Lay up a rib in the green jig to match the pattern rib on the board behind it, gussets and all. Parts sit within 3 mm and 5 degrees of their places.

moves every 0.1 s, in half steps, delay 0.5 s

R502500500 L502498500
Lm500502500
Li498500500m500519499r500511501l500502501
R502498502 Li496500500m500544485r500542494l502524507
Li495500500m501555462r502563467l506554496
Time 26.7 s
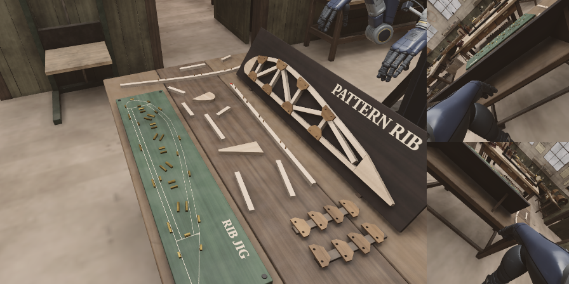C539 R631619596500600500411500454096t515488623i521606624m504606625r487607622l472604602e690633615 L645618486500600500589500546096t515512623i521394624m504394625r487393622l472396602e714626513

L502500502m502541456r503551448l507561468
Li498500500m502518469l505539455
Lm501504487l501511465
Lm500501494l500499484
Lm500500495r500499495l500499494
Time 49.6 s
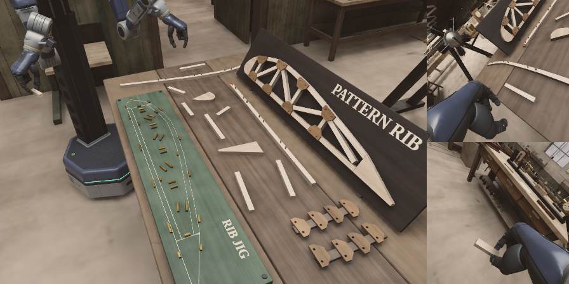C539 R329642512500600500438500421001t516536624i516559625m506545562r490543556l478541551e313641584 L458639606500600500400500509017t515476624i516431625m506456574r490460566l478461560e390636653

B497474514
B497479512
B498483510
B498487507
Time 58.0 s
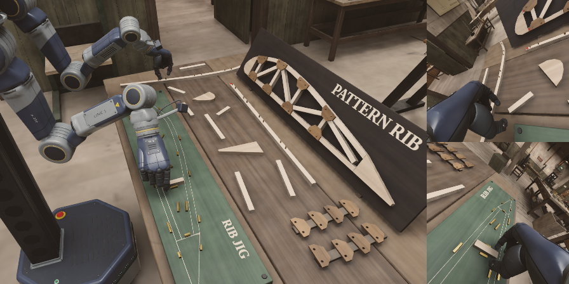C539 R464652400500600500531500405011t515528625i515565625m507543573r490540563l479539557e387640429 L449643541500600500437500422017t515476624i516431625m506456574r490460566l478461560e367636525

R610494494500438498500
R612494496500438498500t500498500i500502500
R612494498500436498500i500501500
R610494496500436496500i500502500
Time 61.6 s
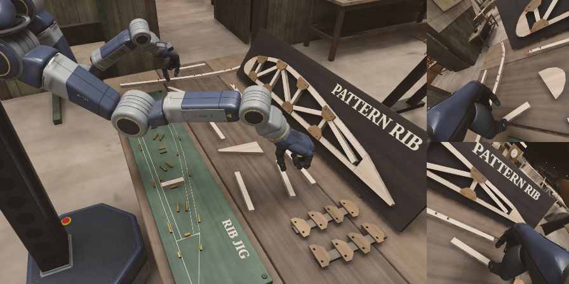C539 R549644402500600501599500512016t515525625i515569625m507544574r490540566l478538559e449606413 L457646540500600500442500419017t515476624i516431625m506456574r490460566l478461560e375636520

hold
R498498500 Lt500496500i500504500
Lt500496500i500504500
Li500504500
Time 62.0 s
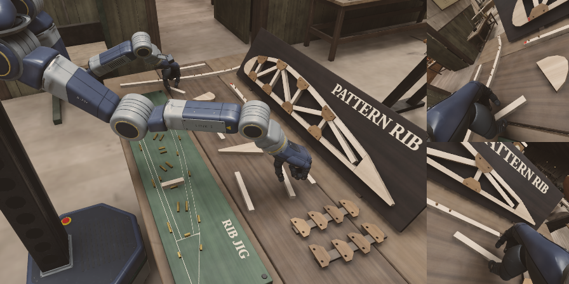C539 R549651402500600500599500512016t515525625i515569625m507544574r490540566l478538559e448608413 L456656541500600500442500418017t515476624i516431625m506456574r490460566l478461560e369638519

Lt500496500i500505500
Lt500496500i500505500
Lt500496500i500505500
Lt500498499i500503499l501500499
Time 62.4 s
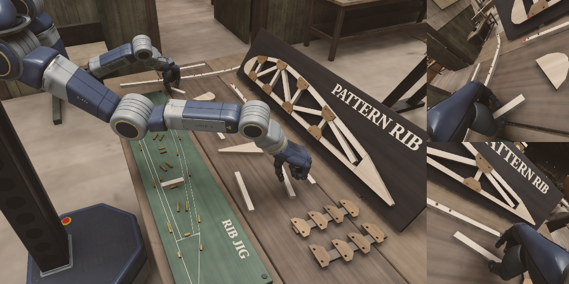C539 R549652402500600500599500512016t515525625i515569625m507544574r490540566l478538559e448608413 L456659541500600500442500418009t515470624i516435625m506456574r490460566l478461560e368639519

Lt501491497i502509497m500500498r500500498l501500498
Lt502485495i503515494m500500497r500500497l501500497
L496496500t502483494i503516494m500500497
L496474500t501483494i502516494m500500497r500500497l501500497
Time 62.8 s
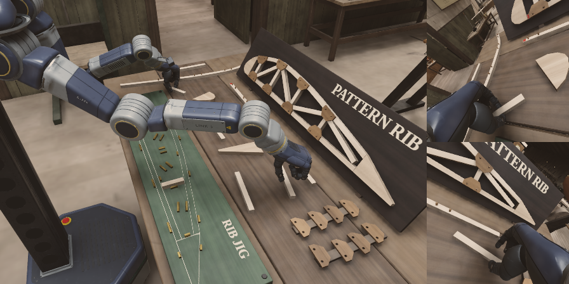C539 R549652402500600500599500512016t515525625i515569625m507544574r490540566l478538559e448608413 L456659541500600500442500418004t515467624i516440626m506456574r490460566l478461560e368639519

L498448498m500500497r500500497
L500430484500512500500m500500497l500500498
L498426464500528500500m500500497r500500497l500500498
L496450438500548500500
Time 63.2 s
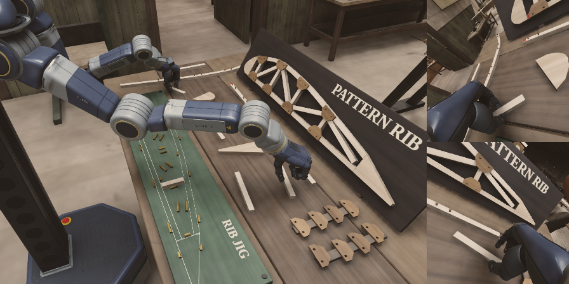C539 R549652402500600500599500512016t515525625i515569625m507544574r490540566l478538559e448608413 L456659541500600500442500419002t515466624i516441625m506456573r490460565l479461558e368639519

L496480416500564500500m500500497r500500497l500499498
L498494408500570500500
L498496408498570500500t502484495m500500497r499499498l500499498
L498496408498572500500
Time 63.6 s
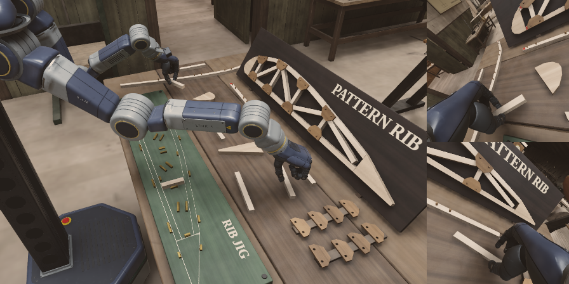C539 R549652402500600500599500512016t515525625i515569625m507544574r490540566l478538559e448608413 L456647538500600500437500422001t515465624i516442625m506456569r491460561l479461555e371638519

L498496408498572500500
L498496408500572500500m500499498r500499499l500499499
L498496408500570500500
L498496408498570500500
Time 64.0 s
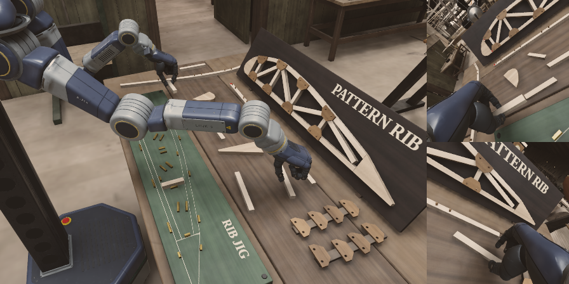C539 R549651402500600500599500512016t515525625i515569625m507544574r490540566l478538559e448608413 L456642523500600501411500453001t515465624i516442625m506456566r491460558l479460553e370638519

L498496408498570500500r500498499l500499500
L498496406498572500500
L498496408498572500500
L498496410498568500500
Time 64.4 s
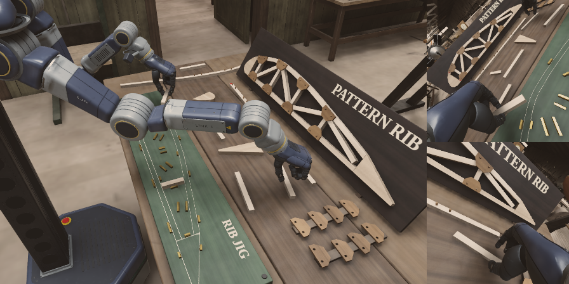C539 R549652402500600500599500512016t515525625i515569625m507544574r490540566l478538559e448608413 L456642500500600501401500513002t515465624i516441625m507455563r490459557l478459551e370638519

L498496416498564500500
L498498434498550500500
L498498456498536500500
L496498472498524500500
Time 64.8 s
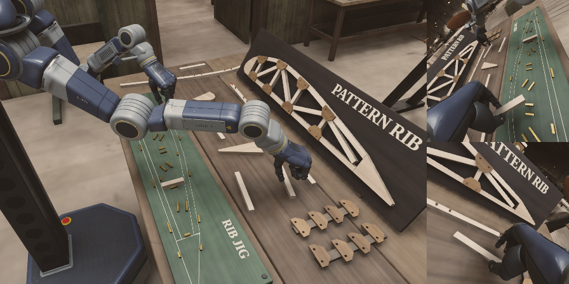C539 R549651402500600500599500512016t515525625i515569625m507544574r490540566l478538559e448608413 L456641479500600501421499562002t515465624i516441625m507455563r490457556l478458551e377635519

L496498482500516500500
L498498490
hold
hold
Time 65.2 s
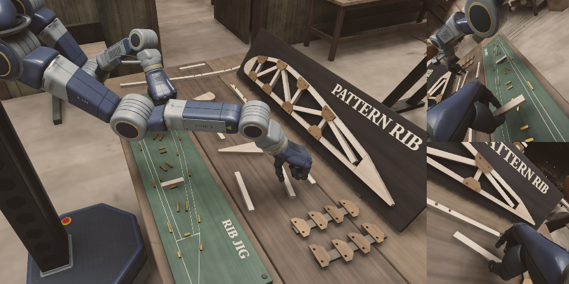C539 R549652402500600500599500512016t515525625i515569625m507544574r490540566l478538559e448608413 L456641463500600500454500589002t515465624i516441625m507455563r490457556l478458551e387630517

hold
hold
hold
R496496500
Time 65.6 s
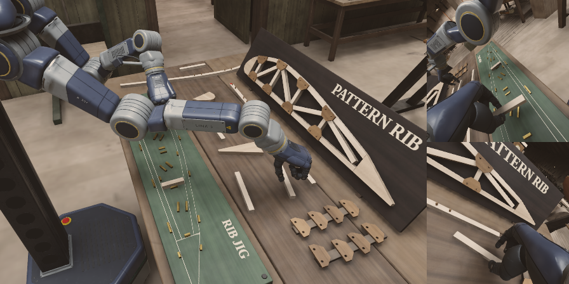C539 R549652402500600500599500512016t515525625i515569625m507544574r490540566l478538559e448608413 L455641459500600500464499593002t515465624i516441625m507455563r490457556l478458551e391628515

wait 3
R498512506
R498526510500500498500
R498530508 Lt503484494
R498524504t500505500i500496500
R496514500t500506500i500495500
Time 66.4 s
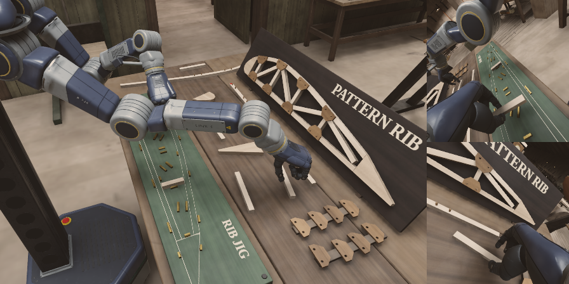C539 R549651402500600500599500512016t515525625i515569625m507544574r490540566l478538559e448608413 L456640459500600500463500593002t515465624i516441625m507455563r490457556l478458551e391628515

R496502500t500506500i500495500
Rt500505500i500495500
Rt500505500i500495500
Rt500505500i500495500
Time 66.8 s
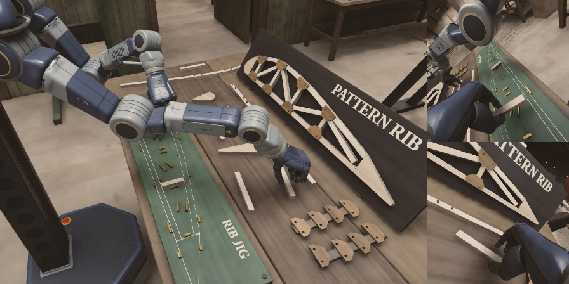C539 R549656403500600500599500512016t515525625i515569625m507544574r490540566l478538559e447609413 L456640459500600500463500593002t515465624i516441625m507455563r490457556l478458551e391628515

Rt500505500i501495500
Rt500503499i500496499
Rt501509497i502490497m500500498r500500498l501501499
Rt502516494i503485494m500500497r500500497l501501497
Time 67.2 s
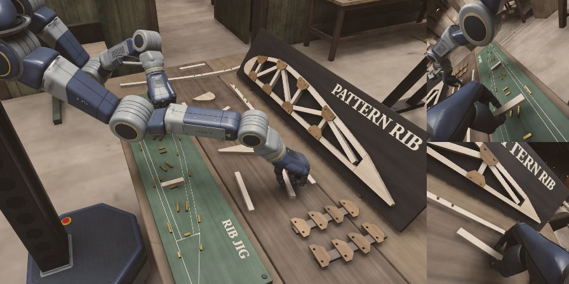C539 R549658403500600500599500512007t515531625i515563626m507544574r490540566l478538559e447609413 L456640459500600500463500593002t516465624i516441625m507455563r490457556l478458551e391628515

R496494502t502518493i503484493m500500497
R496474502t502518493i503483493m500500497r500500497l501500497
R496448502t501517494m500500497r500500497
R484428502500496500500m500500497l500500498
